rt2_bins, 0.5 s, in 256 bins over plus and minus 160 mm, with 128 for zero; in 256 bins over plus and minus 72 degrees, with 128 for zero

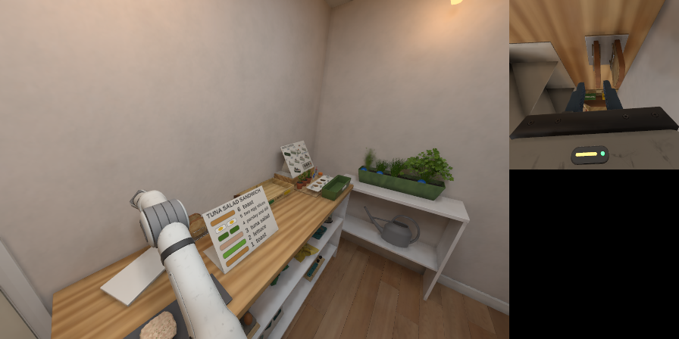R 743 -199 1055, -3 -62 -78, 100 1 -4, 31. Base. Camera -13 81 1597, 63 -69 -35, -74 -67 0

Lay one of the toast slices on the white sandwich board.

0 133 110 104 127 125 126 183 128 128 128
